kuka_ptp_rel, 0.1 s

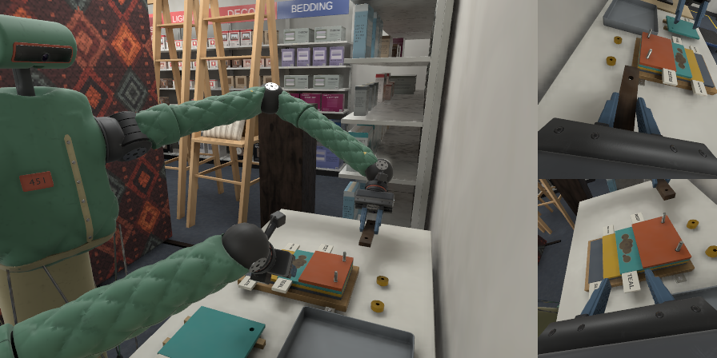R joints 70 18 -77 97 -80 56 -38, 690 251 96, -22 73 -64, 96 28 0, 60. L joints -51 109 24 85 -14 59 -102, 750 608 81, 22 -75 -62, -96 -28 0, 31. Torso joints 640. Camera 1125 -295 530, -62 73 -30, 77 64 -1

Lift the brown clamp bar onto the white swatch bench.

L: PTP_REL {A1 -1.97, A2 0.25, A3 0.53, A4 -0.44, A5 0.86, A6 -0.55, A7 -1.46}
L: GRIP(20.6)
